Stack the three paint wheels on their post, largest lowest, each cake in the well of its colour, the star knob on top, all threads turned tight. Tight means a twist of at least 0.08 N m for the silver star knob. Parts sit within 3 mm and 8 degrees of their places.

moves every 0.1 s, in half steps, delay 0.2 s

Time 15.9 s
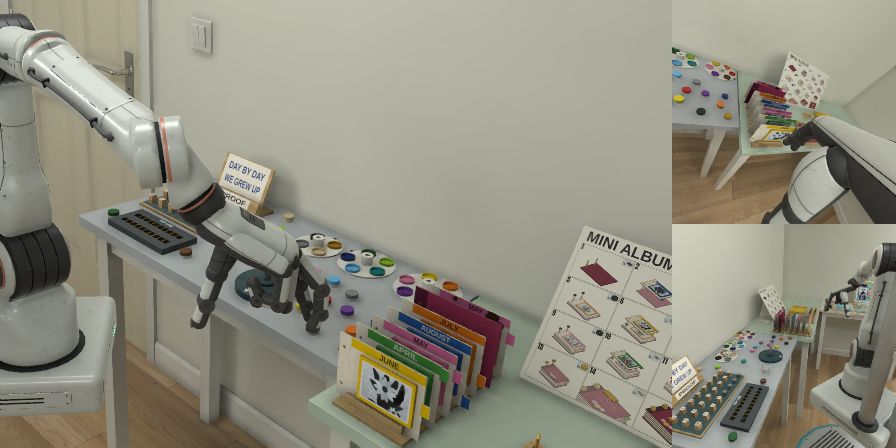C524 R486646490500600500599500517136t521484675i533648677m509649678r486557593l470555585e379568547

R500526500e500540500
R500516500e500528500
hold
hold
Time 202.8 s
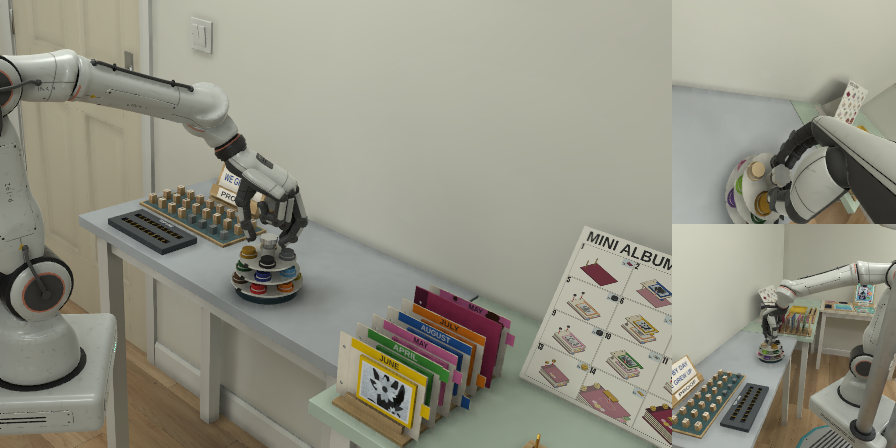C524 R481666607499600499600501505045t522534676i534600678m509600678r486557594l470556584e374579536

R502498496502454498500
R502498496500456498500
R502498494500456500500
R502498494502458500500
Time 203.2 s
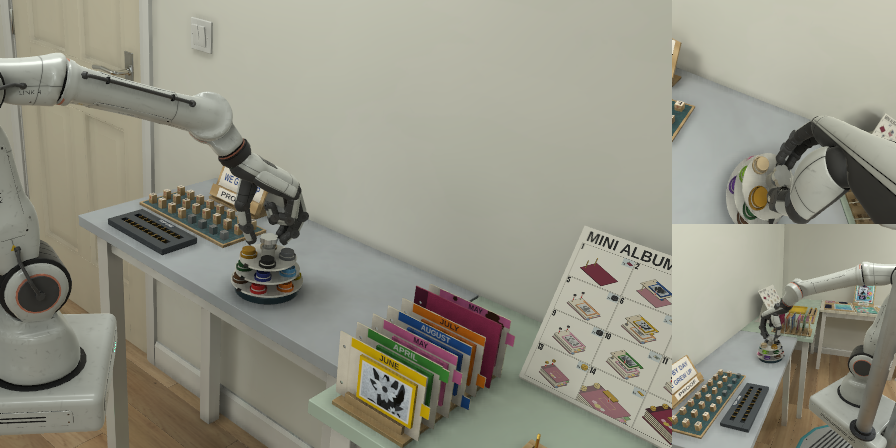C524 R481666607499600500591501541045t522534676i534600678m509600678r486557594l470556584e369579534

R502500496502458500500
R500500496500456500500
R500500496500454500500
R502500498502454500500
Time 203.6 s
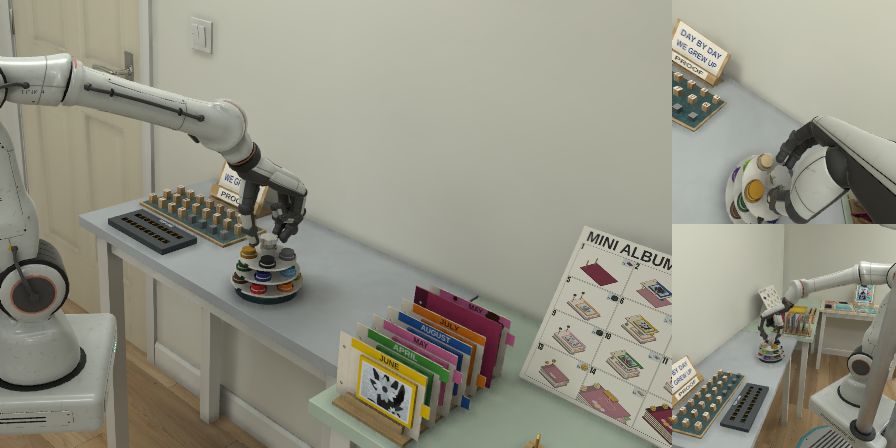C524 R482666607500600499573501568045t522534676i534600678m509600678r486557594l470556584e370579537

R502500498502452500500
R502500496500444502500
R500500496500440502500
R500500498500436502500
